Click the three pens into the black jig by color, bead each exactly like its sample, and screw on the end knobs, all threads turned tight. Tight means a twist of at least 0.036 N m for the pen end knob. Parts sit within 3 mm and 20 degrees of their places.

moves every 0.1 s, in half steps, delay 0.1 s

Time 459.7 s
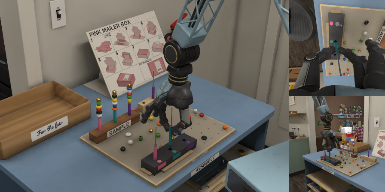C530 R525703548493600504427492568006t500484675i530594677m500513677r470595676e569533503

R502526503t500524488i500505498m500466481r500504498
R501538502t500532482i500503498m500455471r500503498
R500540500i500501499m500455470r500500499
R501538497i500498500r500498501
R500532500i500498501m500454470
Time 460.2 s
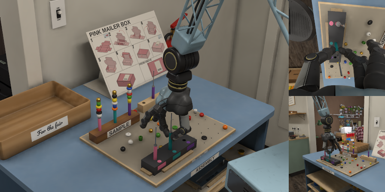C530 R525710548493600504427492568004t500485675i530597675m500513677r470597675e565537508

R500528500
R502528499
R502528499
R500526500
hold
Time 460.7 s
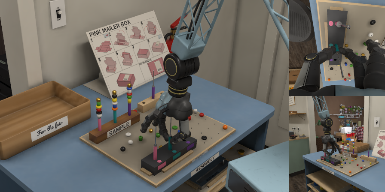C530 R525713548492600505427491568003t500487674i530595676m500514677r470596676e563539511

R500526500
R500524500
R500514500
R500502500
R500498500
R500494500
